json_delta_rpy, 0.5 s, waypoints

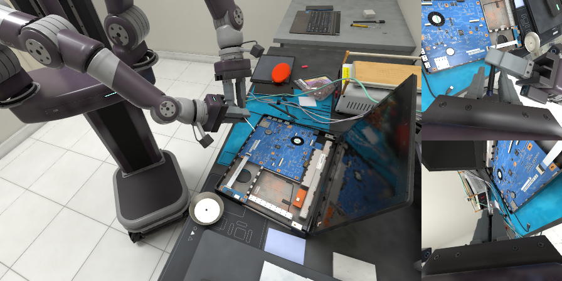R 396 406 879, 11 92 -38, -13 -36 -92, 9. L 358 402 894, 51 -18 -84, 13 -95 28, 29. Camera 811 177 1291, -66 19 -73, 38 92 -10

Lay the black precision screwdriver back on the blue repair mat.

{"right": {"position": {"x": -0.3, "y": 0.8, "z": -0.3}, "grip": 0.34}, "left": {"position": {"x": 0.4, "y": 0.0, "z": -0.3}, "rotation": {"roll": -0.2, "pitch": -0.3, "yaw": 0.0}, "grip": 0.00}}
